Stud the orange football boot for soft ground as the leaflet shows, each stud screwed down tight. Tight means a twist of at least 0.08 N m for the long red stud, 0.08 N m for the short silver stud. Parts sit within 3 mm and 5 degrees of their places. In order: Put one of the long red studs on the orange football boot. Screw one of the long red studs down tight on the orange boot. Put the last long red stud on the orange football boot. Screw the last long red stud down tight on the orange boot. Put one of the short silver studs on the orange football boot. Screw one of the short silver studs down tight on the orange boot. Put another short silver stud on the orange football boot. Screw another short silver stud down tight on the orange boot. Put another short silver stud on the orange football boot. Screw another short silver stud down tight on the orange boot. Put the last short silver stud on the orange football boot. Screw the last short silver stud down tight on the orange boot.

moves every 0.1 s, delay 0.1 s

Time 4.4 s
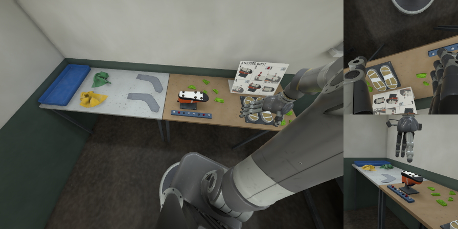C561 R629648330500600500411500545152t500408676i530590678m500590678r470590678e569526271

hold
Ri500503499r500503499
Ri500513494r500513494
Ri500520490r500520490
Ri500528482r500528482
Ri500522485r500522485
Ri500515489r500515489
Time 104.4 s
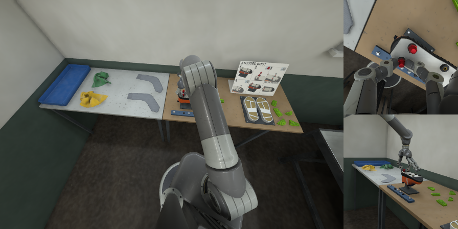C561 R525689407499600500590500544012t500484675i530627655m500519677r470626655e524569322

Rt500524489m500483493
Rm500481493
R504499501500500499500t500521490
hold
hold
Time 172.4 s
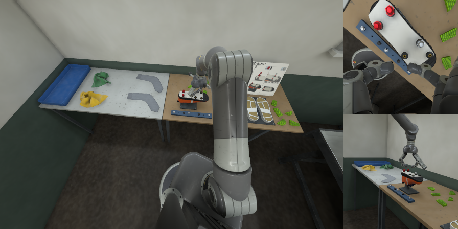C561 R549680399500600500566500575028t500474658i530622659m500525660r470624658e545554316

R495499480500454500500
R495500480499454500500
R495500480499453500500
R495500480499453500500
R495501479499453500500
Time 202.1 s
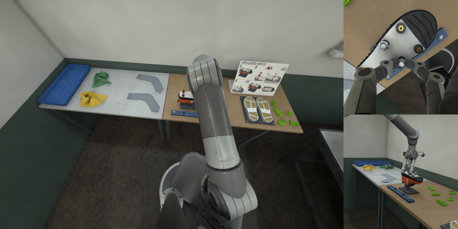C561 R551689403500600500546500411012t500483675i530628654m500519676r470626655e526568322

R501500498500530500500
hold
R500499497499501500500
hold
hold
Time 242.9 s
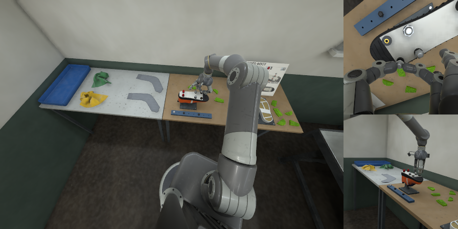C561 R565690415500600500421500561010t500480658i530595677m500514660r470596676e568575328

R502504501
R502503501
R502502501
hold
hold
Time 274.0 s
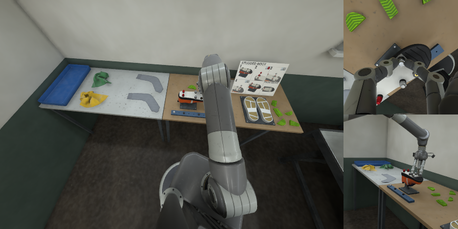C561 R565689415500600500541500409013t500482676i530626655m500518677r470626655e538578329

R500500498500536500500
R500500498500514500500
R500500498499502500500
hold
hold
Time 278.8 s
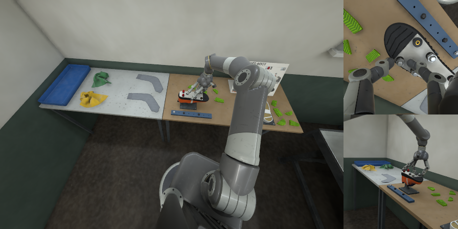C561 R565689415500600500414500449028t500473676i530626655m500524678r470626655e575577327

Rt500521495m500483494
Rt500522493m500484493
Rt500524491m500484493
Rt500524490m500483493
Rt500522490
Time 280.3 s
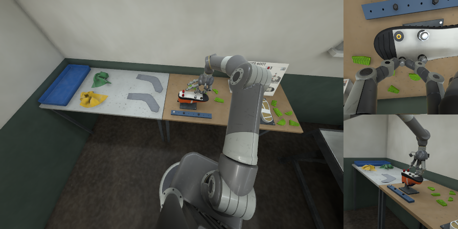C561 R566689415500600500411500545011t500485676i530626655m500520678r470626655e568574327

R497500502500552501500
R497500502500552500500
R497500503500552500500
R498500503501553500500
R499500503501553500500
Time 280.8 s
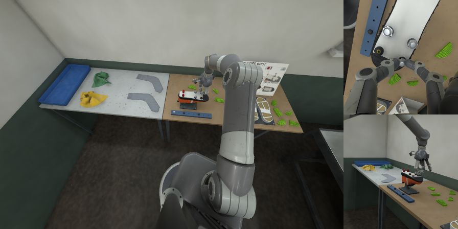C560 R566689415500600499490501600011t500485676i530626655m500520678r470626655e561573328

R500500503500552500500
R500500503500552500500
R501500503500553499500
R502500502500553499500
R502500502501553500500
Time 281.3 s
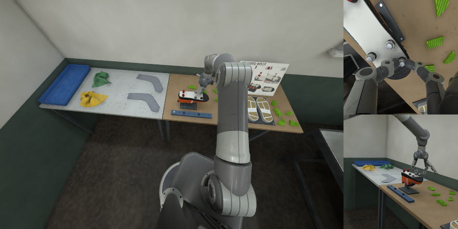C561 R565689415500600499580501560011t500485676i530626655m500520678r470626655e553574329

R503500501501554500500
R503500500500554499500
R503500500500555499500
R503500499500556500500
R503500498500555500500
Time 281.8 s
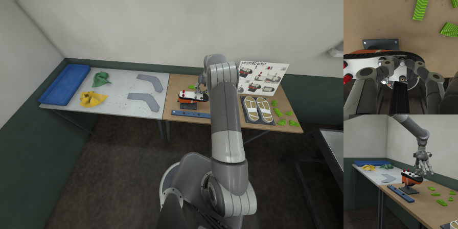C561 R565689415500600500592500461011t500485675i530626655m500520678r470626655e544576329

R503500498499553500500
R503500497499535499500
R503500497500513499500
hold
hold
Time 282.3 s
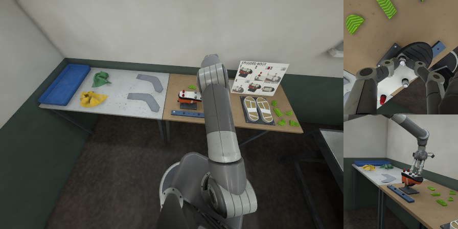C561 R565689415500600500552500415012t500485676i530626655m500521678r470626655e540577329

Rt500493498i500496504m500511498r500497503
Rt500487497i500493506m500493493r500494505
Rt500499493i500493506m500477486r500493506
Ri500493506m500477489r500493506
Rt500507493i500492506m500484489r500492506
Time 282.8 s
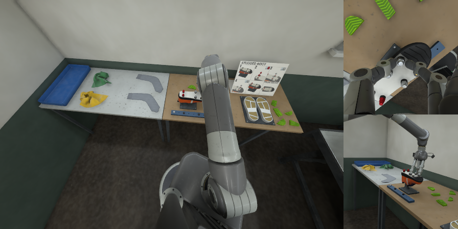C561 R566689415500600500552500415012t500478672i530620661m500513671r470621660e539577330

Rt500510487i500492506m500486476r500492506
Rt500509480i500492506m500492480r500492506
R497499501t500504485i500492505m500497487r500492505
R499495500500495500500t500495493i500492505m500510501r500492505
R501487500500485500500i500492505m500509505r500492505
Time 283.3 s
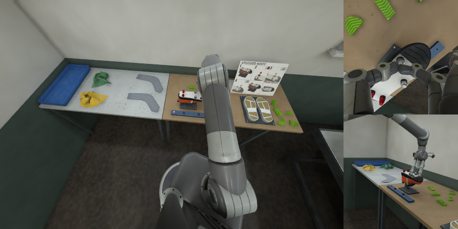C561 R565689415500600500553500415000t500486654i530608669m500507652r470609669e540577329

R499480497500473500500t500487506i500515489m500515506r500516489
R493480493500462500500t500494505i500516489m500509505r500519487
R487485489499455500500t500493503i500515489m500509503r500515488
R484493486499452500500t500497501i500509493r500506494
R483498484500452500500r500504496
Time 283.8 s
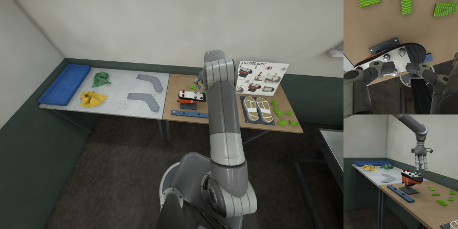C561 R561680411500600500594500466024t500475657i530621660m500522660r470621660e543566324

R482499483500453500500r500505496e509481489
R481499483499453500500
R482500483499453500500r500504496
R481501483499453500500
R481500483500453500500r500501499
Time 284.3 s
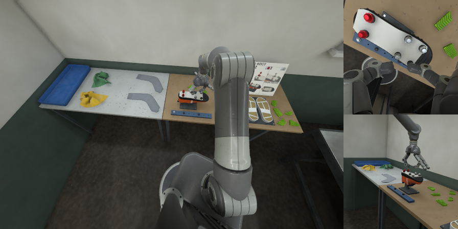C561 R551680402501600500583499555027t500473658i530625657m500524660r470624657e546557318

R482499483500453501500
R482499483499453501500
R482500483499453500500
R482500483499453500500
R481500483500453500500
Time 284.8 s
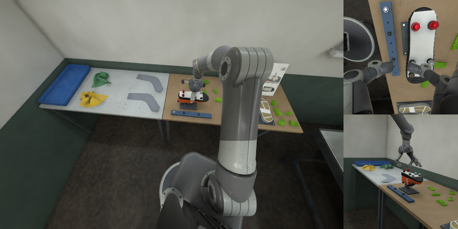C561 R541680392500600500505500600027t500473658i530625657m500524660r470625657e551551313

R482500483500453500500
R482500483499452500500
R482501484499453500500
R481504485500453500500
R481507487500453500500
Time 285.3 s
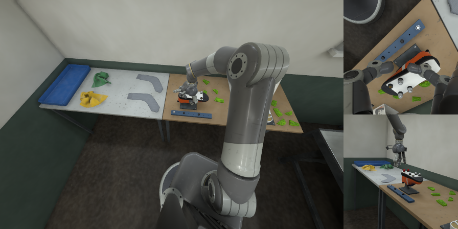C561 R530681383500600500423500564027t500473658i530625657m500524660r470625657e555548311

R482511489499453500500
R483516493499453500500
R484519497500453500500
R486520499500453500500
R488521500500453500500
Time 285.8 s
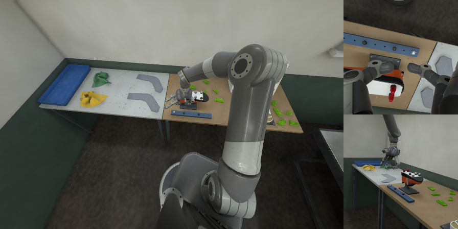C561 R521689379500600500403500476027t500473658i530625657m500524660r470625657e558555316

R488521501500453501500
R485526502500460501500
R480537503501476500500
R477545505501490500500
R481547511500497500500
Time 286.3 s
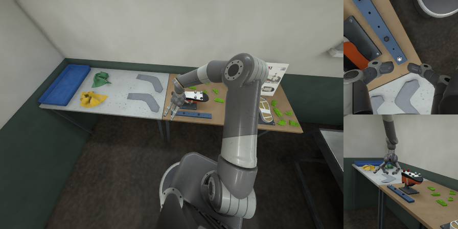C561 R512705380500600500440500420027t500473658i530625657m500524660r470625657e555570327

R488541515
R494531514
R498518509
R499507504
hold
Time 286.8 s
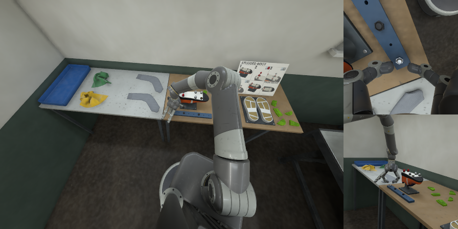C561 R507723386500600499441499419027t500473658i530625657m500524660r470625657e551583333

hold
R501499500501500500500
hold
R500503500
R500510500
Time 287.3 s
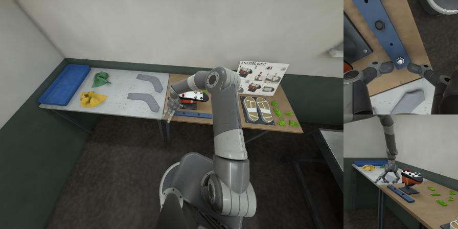C561 R507723386500600500441500419027t500473658i530625657m500524660r470625657e551583333

R500514500
R500513500
R500510500
R500508500
R500506500
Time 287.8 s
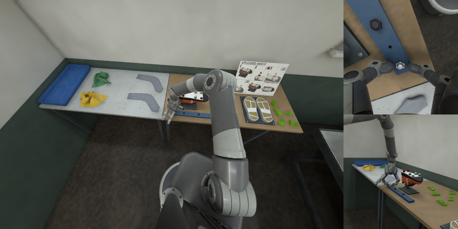C561 R507729386500600500441500419027t500474657i530625657m500524659r470625657e550588334

hold
hold
Rt500502501m500498501
Rt500504501m500497501
hold
Rm500497501
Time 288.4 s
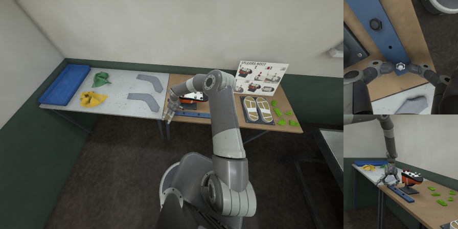C561 R507729387500600501441501419023t500476657i530625657m500522659r470625657e550588334

R500503498t500503501m500502501
R500502498
R500501498t500499500m500499500r500499501
Rt500501499i500496503m500493498r500495504
Rt500504497i500493506m500488495r500493506
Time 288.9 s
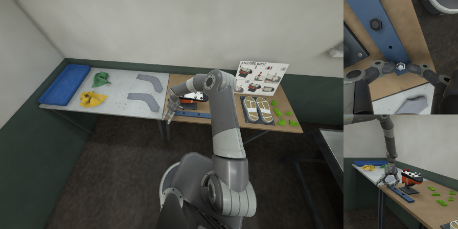C561 R507729387500600500441500419019t500478657i530624658m500520659r470624658e550587334

Rt500506497i500493506m500488495r500493506
Rt500507498i500492506m500490497r500492506
R500500500i500492506r500492506
Rt500507498i500492506r500492506
Rt500508498i500492505m500490496r500492505
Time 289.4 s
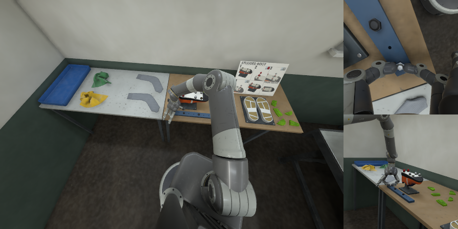C561 R507729386500600500441500419011t500480656i530612667m500515658r470612667e550588334

Rt500508497i500492505m500489495r500492505
Ri500492505r500492505
Ri500492505r500492505
hold
hold
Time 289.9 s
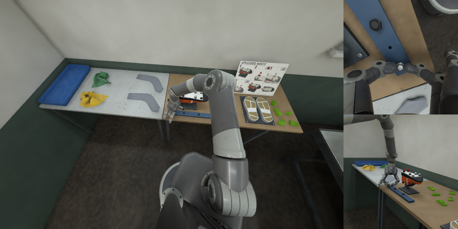C561 R507729386500600500441500419011t500481657i530601674m500515659r470601674e550588334

hold
R500500500
R500499500
R500498500
R500497500t500508497i500500499m500487494r500500499
R500497500
hold
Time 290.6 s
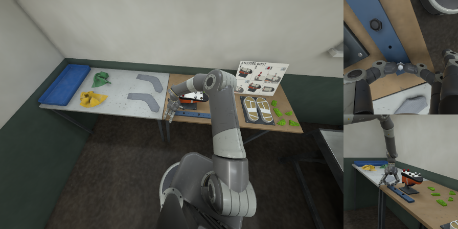C561 R507728386500600500441500419011t500481657i530598675m500515659r470598675e550587334

Rt500506497i500497501m500490495r500498501
Rt500503498i500501499m500494497r500501499
Rt500502499i500507497m500495498r500506497
R500498500i500511494r500510494
R500490499t500503499i500510494r500510494
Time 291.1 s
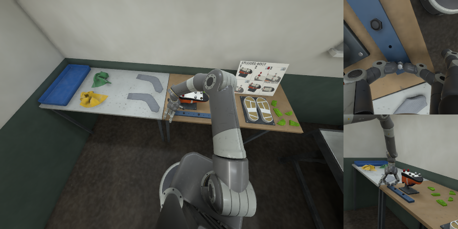C561 R507728386500600500441500419010t500481658i530602673m500515659r470601673e550587334

R502480496i500506496r500507496
R508469488t500505498i500503498m500494497r500503498
R515461481i500500501m500493497r500500501
R524455483500501500500t500506497i500498502m500492496r500498502
R533451490499503500500i500496502m500491496r500496502
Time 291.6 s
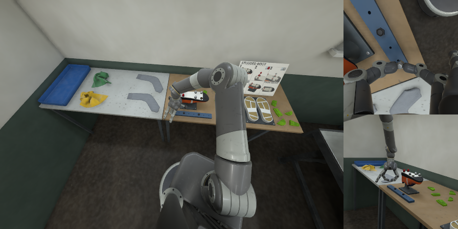C561 R511712381500600501441501419010t500481658i530610668m500515659r470610668e557569326

R538450498499504500500t500507497i500498501m500490495r500497501
R540451503499505500500t500507496i500498501r500497501
R544457508498506500500t500508496i500495502m500488494r500496502
R548465515499506500500i500494503r500495503
R553481524499506500500t500509495i500494503m500487493r500494503
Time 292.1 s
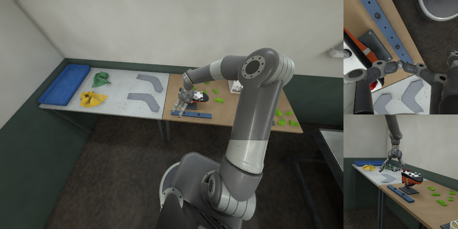C561 R534686382500600501434501425010t500482658i530604672m500515660r470604671e571554313

R554495529499506500500i500495503m500486493r500494503
R550502530499505500500
R544503527500504500500i500496502r500496502
R533502520500503499500
R523502514500503499500
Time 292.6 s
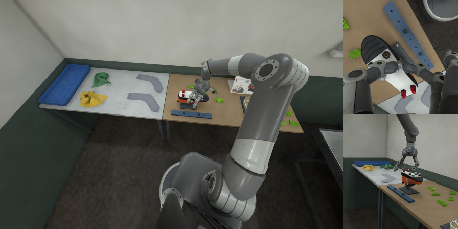C561 R560684397499600500427499431010t500481659i530597675m500515660r470597675e580562316

R511501508i500498501r500498501
hold
hold
hold
R500506500
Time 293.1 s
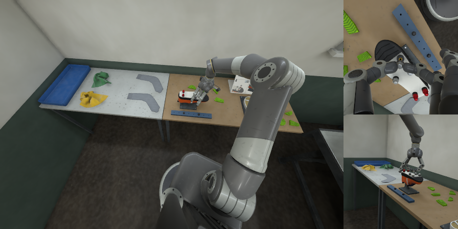C561 R564684400500600500426500433010t500481659i530595676m500515660r470595676e581564317

R500511501
R499512501
R499510500
R499507500501500500500
R499505501
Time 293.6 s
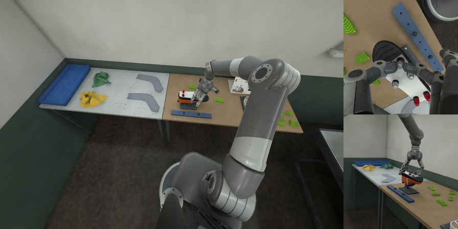C561 R564690400500600500426500433010t500481659i530595676m500515660r470595676e581566319

R498504502
R498503502
R499504502
R498504503
hold
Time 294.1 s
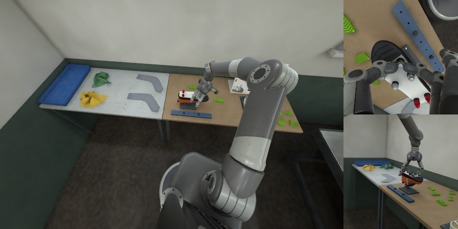C560 R564691401500600500426500433010t500482658i530595676m500515660r470595676e581567320

hold
R498502503t500505498m500492497
R498501503t500500501m500499500
R498500503t500498500m500501500
Rt500497500m500503500
R500498500t500495500m500505500
R501495499t500492500i500509496m500509500r500509496
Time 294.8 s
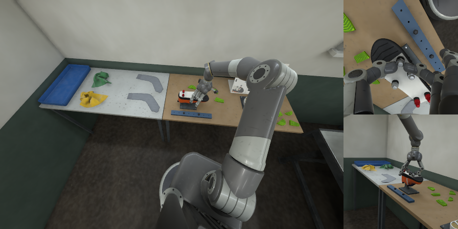C561 R563691401500600500426500433013t500480658i530595676m500517660r470595676e581567320

R501494499t500485501i500517491m500515500r500516491
R501495499t500482505i500520488m500521510r500517490
R501497498t500481512i500519487m500519513r500516489
Rt500486511i500513490m500513511r500513491
R500500499t500492508i500509493r500510493
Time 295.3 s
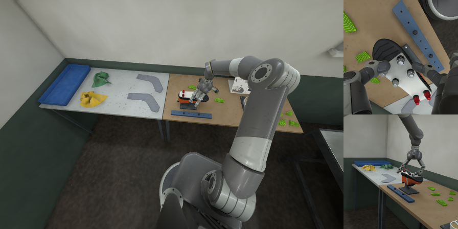C561 R564688400500600500426500433058t500460666i530618663m500541671r470614665e581566319

Ri500505496r500507495
Rt500498502i500503497r500505496
Rt500500499
Rt500501499i500502498
Rt500501499i500503497
